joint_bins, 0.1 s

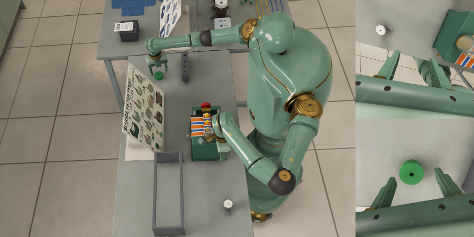R joints 41 45 -17 61 84 -115 -62, 490 -521 49, -3 0 -100, -100 -3 3, 74. L joints 100 53 -87 127 132 -113 -79, 381 203 263, 1 0 -100, -19 -98 0, 56. Torso joints 340. Base. Camera 668 910 1584, -10 -57 -81, -96 27 -7

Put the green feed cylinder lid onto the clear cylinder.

128 128 128 128 128 128 128 172 131 135 123 128 128 129 150 129 128 128 128 128
